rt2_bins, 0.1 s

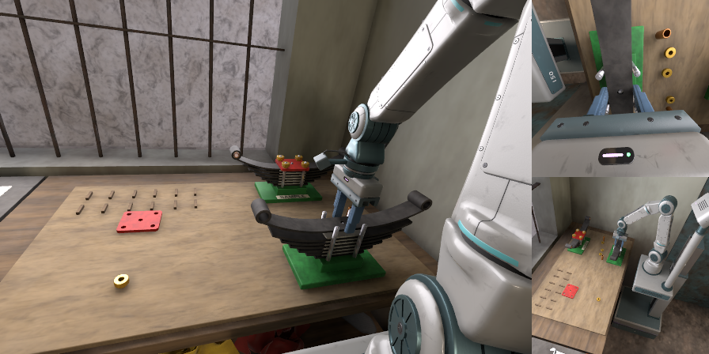R 375 -70 140, 0 0 -100, 100 1 0, 45. Base. Camera -32 256 462, 86 -27 -44, -25 -96 11

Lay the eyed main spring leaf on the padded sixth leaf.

0 128 128 125 128 128 128 177 128 128 128
